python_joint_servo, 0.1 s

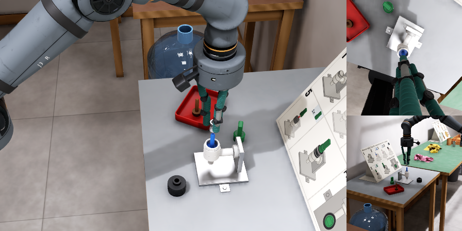R joints 8 -25 47 75 -18 67 -70, 646 112 168, 0 1 -100, 93 -36 0, 16. Torso joints 834. Camera 485 -597 936, 7 69 -72, 99 -11 -1
arm.servo_j([0.137, -0.435, 0.828, 1.314, -0.315, 1.172, -1.224])
arm.gripper.move(0.016)
torso.move(0.834)

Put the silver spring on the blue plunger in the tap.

arm.servo_j([0.141, -0.441, 0.837, 1.327, -0.316, 1.147, -1.227])
arm.gripper.move(0.013)
